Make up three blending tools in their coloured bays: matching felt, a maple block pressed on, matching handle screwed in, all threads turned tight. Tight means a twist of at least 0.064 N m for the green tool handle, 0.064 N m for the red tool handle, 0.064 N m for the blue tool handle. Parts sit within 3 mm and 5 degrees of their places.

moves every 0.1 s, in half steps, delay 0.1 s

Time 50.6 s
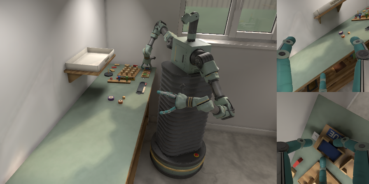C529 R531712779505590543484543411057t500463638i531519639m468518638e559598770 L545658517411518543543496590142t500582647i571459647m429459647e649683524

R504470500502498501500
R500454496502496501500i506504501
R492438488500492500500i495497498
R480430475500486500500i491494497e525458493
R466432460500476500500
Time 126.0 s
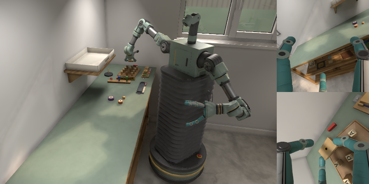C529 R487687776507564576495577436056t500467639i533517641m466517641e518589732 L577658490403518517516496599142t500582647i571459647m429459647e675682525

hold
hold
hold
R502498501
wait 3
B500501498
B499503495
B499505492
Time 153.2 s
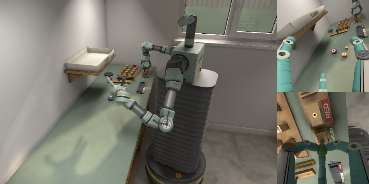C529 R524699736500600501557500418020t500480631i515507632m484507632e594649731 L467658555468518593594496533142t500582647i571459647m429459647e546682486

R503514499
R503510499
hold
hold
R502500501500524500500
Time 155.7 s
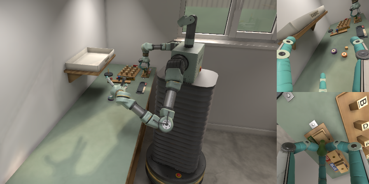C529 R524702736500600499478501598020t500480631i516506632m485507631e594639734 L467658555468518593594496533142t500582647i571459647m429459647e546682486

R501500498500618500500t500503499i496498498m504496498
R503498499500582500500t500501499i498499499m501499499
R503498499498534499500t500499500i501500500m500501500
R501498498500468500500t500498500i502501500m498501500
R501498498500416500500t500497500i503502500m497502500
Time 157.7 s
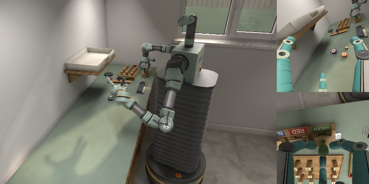C529 R524702736500600500435500424036t500474633i523513633m478513633e594646732 L467658555468518593594496533142t500582647i571459647m429459647e546682486

R501498498502376501500
R503498499502376501500
R503498499502376501500
R503498499500376500500
R501496498501374503500
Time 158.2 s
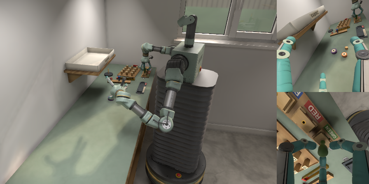C529 R524702736500600500527500404036t500474633i523513633m478513633e594650730 L467658555468518593594496533142t500582647i571459647m429459647e546682486

R501496498499374502500e494524489
R503496499502376501500
R503496499502376501500
R503498499502376501500
R503498499499376502500
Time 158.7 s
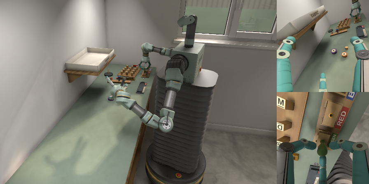C529 R524701736500600500595500469036t500474633i523513633m478513633e593654728 L467658555468518593594496533142t500582647i571459647m429459647e546682486

R502498501500382500500t500505500i496498500m504498500e491524485
R502496501502418501500t500512500i489494500m510494500
Rt500502499i497499498m503498498
R503498499500490500500t500501500i498499500m502499500
Rt500499499i498499499m502499499
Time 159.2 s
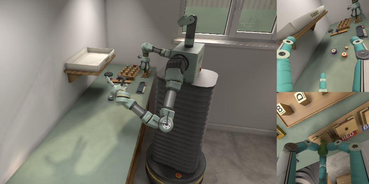C529 R524701736500600500594500534023t500480632i517510632m483510632e592658726 L467658555468518593594496533142t500582647i571459647m429459647e546682486

Rt500503499i494497498m505497498
Rt500505498i492495496m508495496
Rt500503498i494497497m505497497
hold
R502496501500504500500t500503498
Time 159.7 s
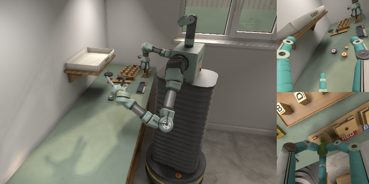C529 R524702736500600500594500534020t500481632i515508632m485509632e592658726 L467658555468518593594496533142t500582647i571459647m429459647e546682486

R502498501500524500500
R502498501500550500500
R503500499500582500500
R503500499500608500500
R501502498500624500500
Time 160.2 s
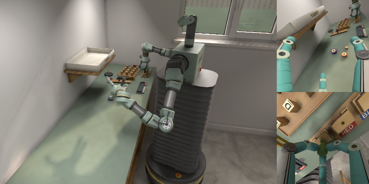C529 R524702736500600500600500499020t500481632i515508632m485509632e593656727 L467658555468518593594496533142t500582647i571459647m429459647e546682486

R502502501500628500500i494497497m505497497e500488506
R502502501498628499500t500504498i494497496m506496497
R502500501498628499500t500505498i493496496m507496496
R502500501498630499500
R502500501498630499500t500504498
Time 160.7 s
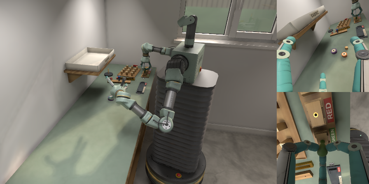C529 R524702736500600500553500415019t500481631i515508632m485509631e593652729 L467658555468517593594496533142t500582647i571459647m429459647e546683486

R502500501498630499500
R502500501498628499500
R502500501499628497500e495488502
R504500502499628497500
R504500502498630499500
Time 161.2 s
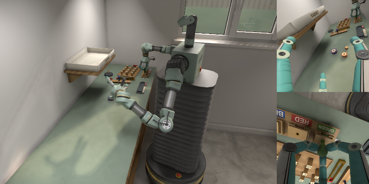C529 R524702736500600500455500410019t500481632i515508632m485509631e594648731 L467658555468517593594496533142t500582647i571459647m429459647e546682486

R504500502500630500500
R504500502500630500500
R504500500498628499500
R504500502498628499500
R502500501498628499500
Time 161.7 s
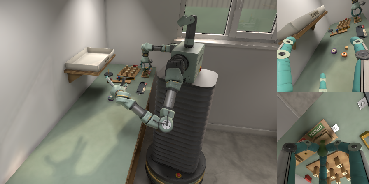C529 R524702736500600500400500491019t500481631i515508632m485509631e594644732 L467658555468517593594496533142t500582647i571459647m429459647e546682486

R502500501498630499500e497494501
R502500501498630499500
R504500500498630499500
R503500499498628499500
R503500499498628499500
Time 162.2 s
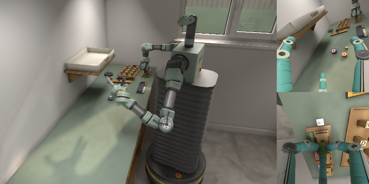C529 R524702736500600500440500580019t500481632i515508632m485509631e594641733 L467658555468517593594496533142t500582647i571459647m429459647e546682486

R503500499498628499500
R503500499498630499500m506495497
R503500499500622500500t500503499i494497497m504496498
R503500499500584500500t500501499i498499499m502499499
R503500499500534500500t500499500i501500500m500501500
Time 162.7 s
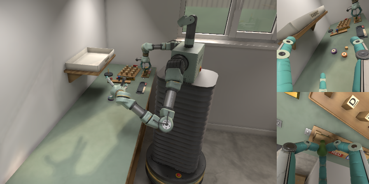C529 R524702736500600500534500594019t500481632i515508632m485508631e594638734 L467658555468517593594496533142t500582647i571459647m429459647e546682486

R503500499500468500500t500498500i502501500m498501500
R503500499500416500500t500497500i502502500m497502500
R501498498500384500500t500496500i503502500m496502500
R501496498502376501500t500495500i505504500m495503500
R501496498502374501500t500497501m496502501
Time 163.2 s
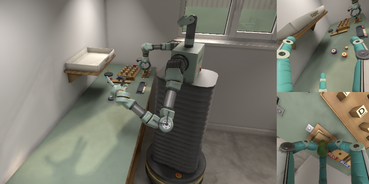C529 R524703736500600499492501600028t500476632i519510632m482511631e594638734 L467658555468518593594496533142t500582647i571459647m429459647e546682486

R501496498501374503500
R501496498500376500500m498501501e494520493
R503498499500376500500
R503496499502376501500
R503496499502376501500
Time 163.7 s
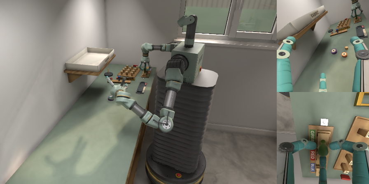C529 R524702736501600499413501549035t500474633i522513632m478513632e594642733 L467658555468518593594496533142t500582647i571459647m429459647e546682486

R503496499502376501500
R501498498500376500500
R502498501500376500500
R502498501500376500500
R503496499501376503500e497522492
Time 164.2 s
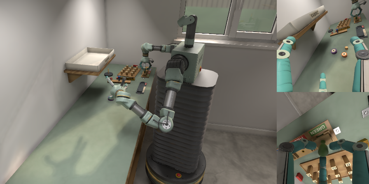C529 R524702736501600500411501454035t500474633i522513632m478513632e594645732 L467658555468518593594496533142t500582647i571459647m429459647e546682486

R501496498501374503500
R503498499501374503500
R503498499502376501500
R503496499502376501500
R501496498502376501500
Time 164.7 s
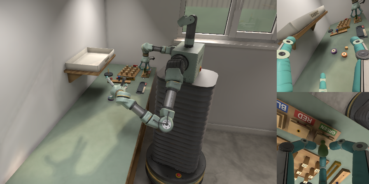C529 R524702736500600500489500401035t500474633i522513632m478513632e594649731 L467658555468518593594496533142t500582647i571459647m429459647e546682486

R503498499502376501500
R503498499502376501500e492526488
R503496499502376501500
R501498498500376500500
R503496499500376500500
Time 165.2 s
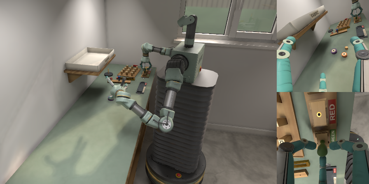C529 R524702736500600501576500435035t500474633i522513632m478513632e593653729 L467658555468518593594496533142t500582647i571459647m429459647e546682486

R501498498499374502500
R503496499501376503500
R502498501501382503500t500505500i497498501m503498500e490524487
R502496501502420501500t500512500i490494501m510494500
Rt500503500i497498500m503498500
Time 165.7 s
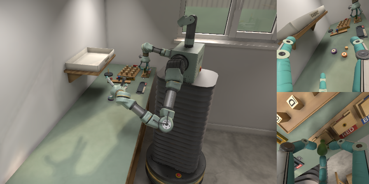C529 R524702736499600500597501525031t500477633i521512633m479512633e593657727 L467658555468518593594496533142t500582647i571459647m429459647e546682486

Rt500502498i497498497m503498498
Rt500503497i495497496m505497496
R503498499500500500500t500506496i493496495m508496495
Rt500504498i495497497m505497497
hold
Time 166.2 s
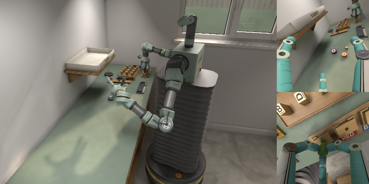C529 R524702736500600500594500533020t500482631i516509631m484509631e592658726 L467658555468518593594496533142t500582647i571459647m429459647e546683486

R503498499500504500500
R503498499500524500500
R502498501500550500500
R502500501500582500500
R502500501500608500500
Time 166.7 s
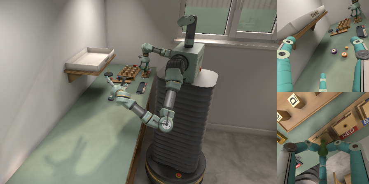C529 R524702736500600500599500515020t500482631i516509631m484509631e592657727 L467658555468518593594496533142t500582647i571459647m429459647e546683486

R503500499500622500500e500486506
R503502499498628499500t500504498i494497497m505497497
R503502499498628499500m506497497
R503500499498630499500
R503500499498630499500
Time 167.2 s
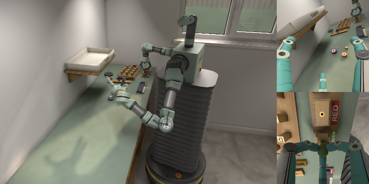C529 R524702736500600500569500427019t500482631i516509631m485509631e593653729 L467658555468517593594496533142t500582647i571459647m429459647e546682486

R503500499498630499500
R503500499498628499500e497490503
R503500499498628499500
R503500499498628499500
R502500501498630499500
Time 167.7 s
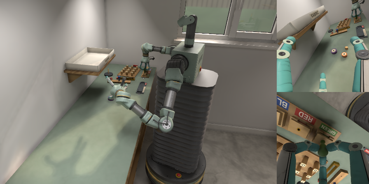C529 R524702736500600500474500403019t500482631i516509631m485509631e594649731 L467658555468518593594496533142t500582647i571459647m429459647e546682486

R503500499499630497500
R503500499499630497500
R503500499498628499500
R502500501500628500500
R502500501500628500500
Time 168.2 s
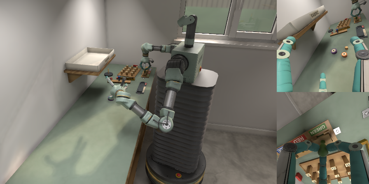C529 R524702736500600500404500471019t500482631i516509631m485509631e594645732 L467658555468518593594496533142t500582647i571459647m429459647e546682486

R502500501498630499500
R503500499498630499500e497494501
R502500501498630499500
R502500501498628499500
R502500501500628500500
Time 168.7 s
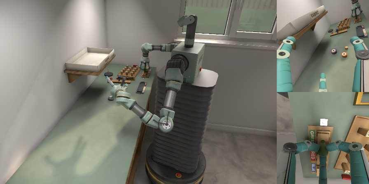C529 R524702736500600500425501567019t500482631i516509631m485509631e594642733 L467658555468517593594496533142t500582647i571459647m429459647e546682486

R502500501500628500500
R502500501500628500500i493498496m505496497
R502500501498630499500
R502500501498622499500t500503499i495498498m504497499
R504498502500584500500t500501500i498499500m502499500
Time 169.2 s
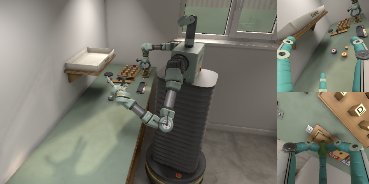C529 R524703736500600500517500599019t500482631i516509631m484509631e594639734 L467658555468517593594496533142t500582647i571459647m429459647e546682486

R504500502500534500500t500499500i501500500m500501500
R502500501500466500500t500498500i502501500m498501500
R502500501500414500500t500497500i503502500m497502500
R503498499501382503500t500496500i504502500m496502500
R503496499501372503500t500495500i504503500m496503500
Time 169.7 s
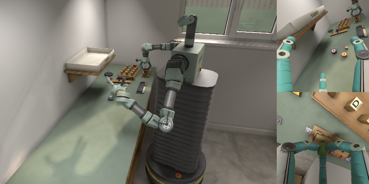C529 R524703736500600500511500599025t500479632i518510631m482510631e594638734 L467658555468518593594496533142t500582647i571459647m429459647e546682486

R503494499501372503500t500496501i503502501m497502501
R503496499502372501500i502502501m497502501
R501496498502372501500e494522493
R501496498502370501500
R501498498500370500500
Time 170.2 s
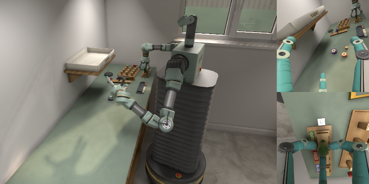C529 R524702736500600500422500562035t500474633i522513632m478513632e595641733 L467658555468518593594496533142t500582647i571459647m429459647e546682486

R503496499502372501500
R502496501502372501500
R502496501502372501500
R501498498502372501500
R501498498502372501500
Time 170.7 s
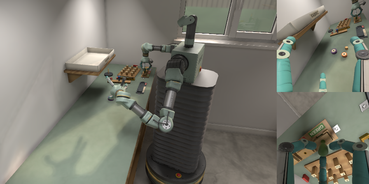C529 R524702736500600500406500466035t500474633i522513632m478513632e594645732 L467658555468518593594496533142t500582647i571459647m429459647e546682486

R503496499502372501500
R503496499500372500500e493522491
R503496499500372500500
R503498499502372501500
R503498499502372501500
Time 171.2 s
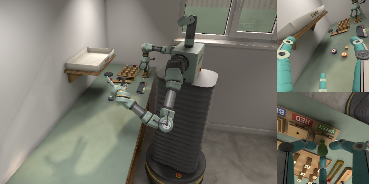C529 R524702736500600500479500402035t500474633i522513632m478513632e594649731 L467658555468518593594496533142t500582647i571459647m429459647e546682486

R503498499502372501500
R501496498501372503500
R501496498499380502500t500506500i497498501m503498501e494522489
R503498499500416500500t500512500i490494501m510494501
Rm510494500
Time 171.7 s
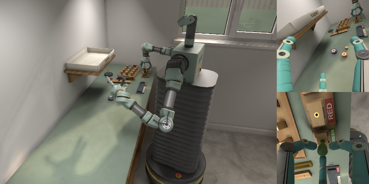C529 R524702736500600500569500428031t500478633i521512633m479512633e594652729 L467658555468518593594496533142t500582647i571459647m429459647e546682486

Rt500501499i497499498m502498498
Rt500501497i496498495m503498496
Rt500504496i494496494m506497495
Rm506498496
Rt500505498m506497497
R503496499500504500500
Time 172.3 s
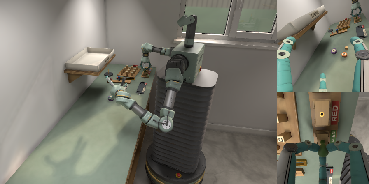C529 R524702736500600500576500435020t500483631i516509631m484509631e593654729 L467658555468518593594496533142t500582647i571459647m429459647e546682486

R503498499500524500500
R503500499500548500500
R502502501500580500500
R502502501500602500500
R502500501500616500500
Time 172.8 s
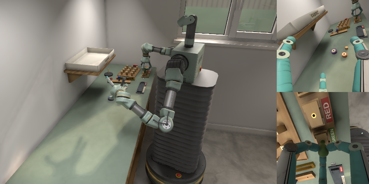C529 R524702736500600500549500413019t500483631i516509632m484509632e594652729 L467658555468518593594496533142t500582647i571459647m429459647e546682486

R503502499498622499500
R503502499498622499500
R503500499498622499500e497492503
R503500499498622499500
R503500499498622499500
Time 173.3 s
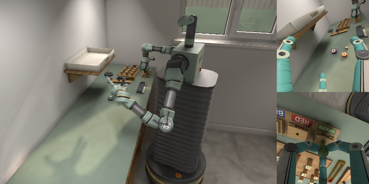C529 R524703736500600500458500409019t500483631i516509631m484509631e594648731 L467658555468518593594496533142t500582647i571459647m429459647e546682486

R502500501498622499500
R502500501498622499500
R502500501498622499500
R502500501500622500500
R502500501500622500500
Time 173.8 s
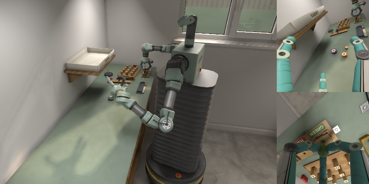C529 R524703736500600500401500483019t500483631i516509631m484509631e594645732 L467658555468517593594496533142t500582647i571459647m429459647e546682486

R502500501498622499500
R502500501498622499500
R502500501498620499500
R502500501498620499500e496494500
R502500501498620499500
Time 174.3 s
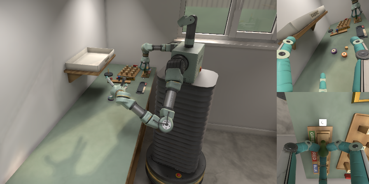C529 R524703736500600500429500571019t500483631i516509631m485509631e594642733 L467658555468517593594496533142t500582647i571459647m429459647e546682486

R502500501500608500500
R502500501500596500500
R502500501500586500500
R502500501498584499500i492498497m504495497
R502500501498582499500
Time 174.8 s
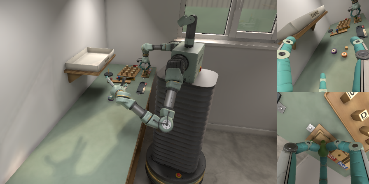C529 R524703736500600500501500600020t500483632i517507631m485511631e594639734 L467658555468517593594496533142t500582647i571459647m429459647e546682486

R504500502500578500500t500504498i494500498m503495498
R504500502500554500500t500501499i498500499m501498499
R504498502500522500500t500499500i500501500m499500500
R504498502500474500500t500498500i502502500m498501500
R502496501500438500500t500497500i503503500m497502500
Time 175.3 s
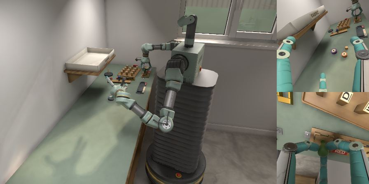C529 R524703736500600500541500591022t500482632i518506632m485511631e594638734 L467658555468517593594496533142t500582647i571459647m429459647e546682486

R502496501502416501500t500496500i504503500m496502500
R500494500502410501500t500493500i503503500m495502500
R501494498502408501500t500495501i502503501m496501501
R501494498500414500500t500506501i496500501m502497501
R503496499500440500500t500507501i490496501m508494501
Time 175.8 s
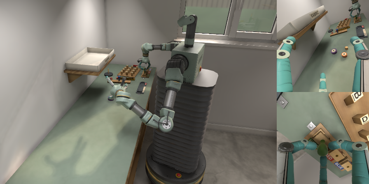C529 R524703736500600500477500597033t500475632i522511632m479513632e594639734 L467658555468518593594496533142t500582647i571459647m429459647e546682486

Rt500506500
R503498499t500504500i495498500m504497500
Rt500500499i498500498m501499499
Rt500503497i495498495m505498496
Rt500505496i492495494m508496494
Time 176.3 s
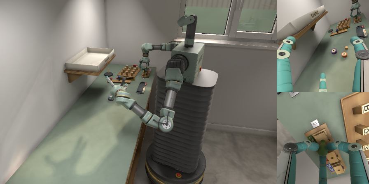C529 R524702736500600500459500591021t500481633i516509633m484509633e594640734 L467658555468518593594496533142t500582647i571459647m429459647e546682486

Rt500504497i493496495m507496495
Rt500503498i495497497m505497497
R501496498500508500500
R501498498500528500500
R501498498500550500500
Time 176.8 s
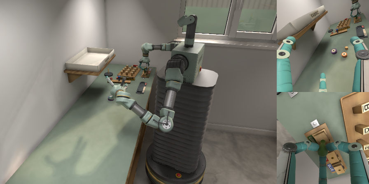C529 R524702736500600500462500592020t500481632i516508632m485509632e594640734 L467658555468518593594496533142t500582647i571459647m429459647e546682486

R502500501500564500500
R502500501499568502500
R502502501499570502500i492500497m504495497e498504499
R503502499498570499500t500504497i492499496m504493496
R503502499498570499500t500505497i492499496m505492495
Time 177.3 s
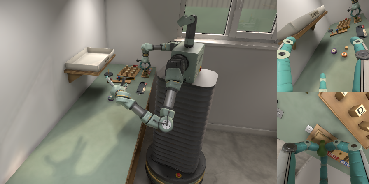C529 R524703736500600500511500599020t500481632i516506632m487511632e594639734 L467658555468518593594496533142t500582647i571459647m429459647e546682486

R503500499498562499500m505491495
R503502499500540500500i492500497
R503504499m504490496
hold
hold
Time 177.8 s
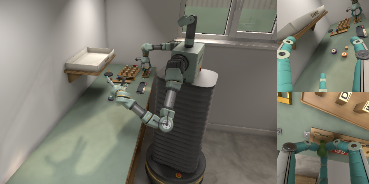C529 R524703736500600500543500590019t500481632i516506632m486510632e594638734 L467658555468517593594496533142t500582647i571459647m429459647e546682486

R503502499500502500500t500505498i493499497m505494496
Rt500502499i496500499m502497498
Rt500499500i500500501m500501500
Rt500498500i501501500m499501500
Rt500497500i502502500m497501500
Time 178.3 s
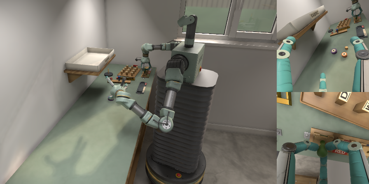C529 R524703736500600500544500590021t500480632i517506632m485511632e594638734 L467658555468518593594496533142t500582647i571459647m429459647e546682486

Rt500496500i503502499m496502500
Rt500493500i507506500m492503500
Rt500495501
Ri504505501m495501501
hold
